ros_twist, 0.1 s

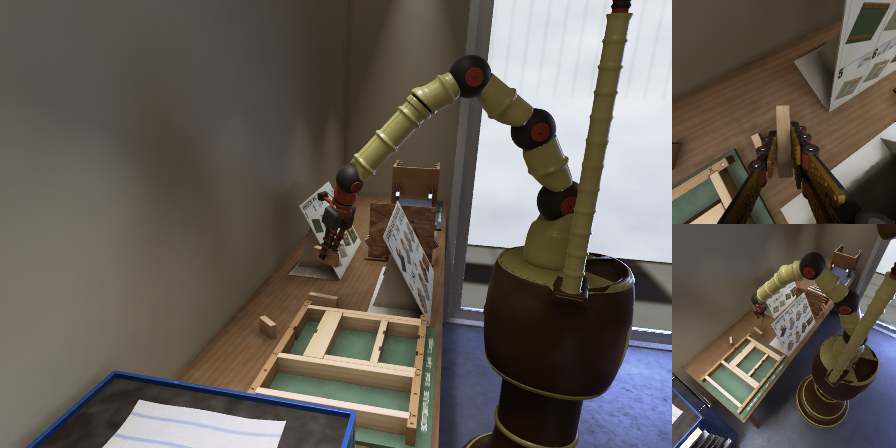R 669 219 968, 35 -18 -92, -26 -96 9, 18. Base. Camera -4 1467 1506, 44 -85 -30, -89 -46 2

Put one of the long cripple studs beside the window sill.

twist: {linear: {x: -0.136, y: 0.196, z: 0.005}, angular: {x: 0.09, y: -0.06, z: 0.28}}
gripper: {position: 0.009}
cmd_vel: {linear: {x: 0.000, y: 0.000}, angular: {z: 0.00}}
